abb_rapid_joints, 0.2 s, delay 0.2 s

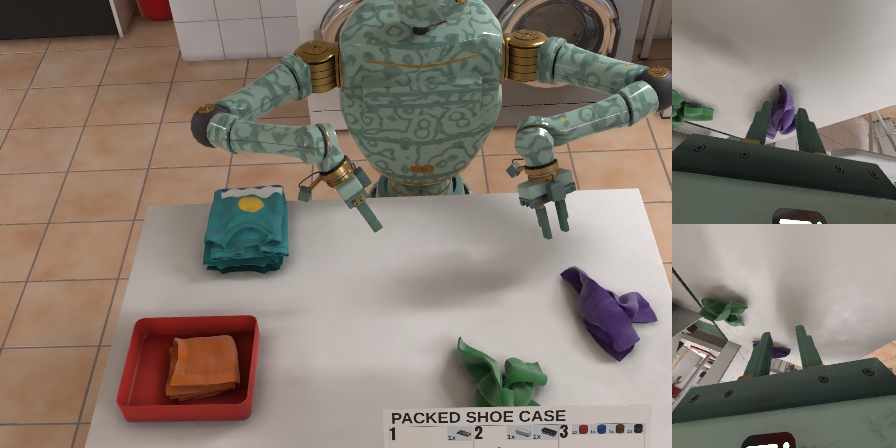R joints 106 50 -78 114 -108 79 111, 533 -118 183, 27 50 -83, -87 -24 -43, 32. L joints 115 57 -102 132 100 -110 138, 497 269 105, 43 23 -88, -46 89 1, 33. Torso joints 207. Base. Camera 1807 -70 1455, -71 -7 -71, -2 100 -8
T_ROB_R: MoveAbsJ [105.7,50.4,-78.2,114.3,-107.9,79.0,111.5], vmax, fine, tool0;
T_ROB_R: g_MoveTo 31.9;
T_ROB_L: MoveAbsJ [115.3,57.3,-101.8,131.7,100.0,-110.1,137.9], vmax, fine, tool0;
T_ROB_L: g_MoveTo 33.1;
Set_torso [207.5];
Set_base [0.0,0.0,0.0];

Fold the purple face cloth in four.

T_ROB_R: MoveAbsJ [101.4,53.1,-75.3,119.7,-107.0,72.2,129.5], vmax, fine, tool0;
T_ROB_L: MoveAbsJ [113.6,55.5,-104.3,131.7,95.2,-112.2,144.8], vmax, fine, tool0;
